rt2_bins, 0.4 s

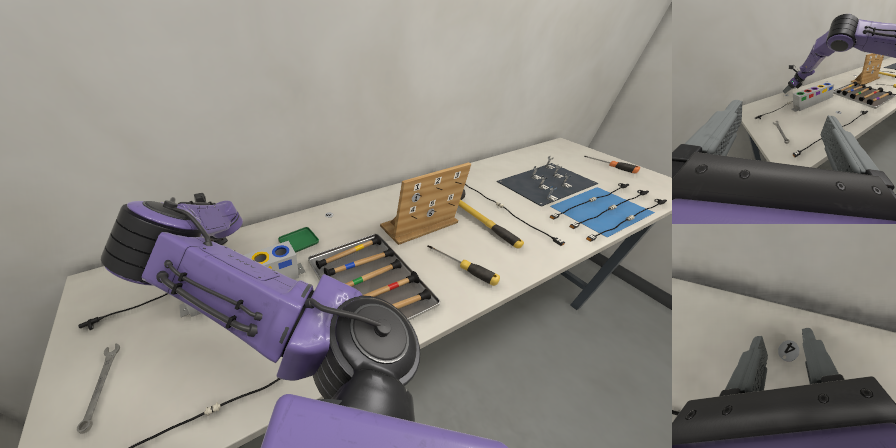R 578 -633 44, 64 -30 -71, -43 -90 0, 43. L 518 123 311, 9 -99 -7, -97 -7 -25, 94. Head -78 39. Camera 67 -83 624, 16 -76 -63, -98 -20 0

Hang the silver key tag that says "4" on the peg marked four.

0 130 126 112 128 128 128 152 128 128 128 128 128 128 0 128 128
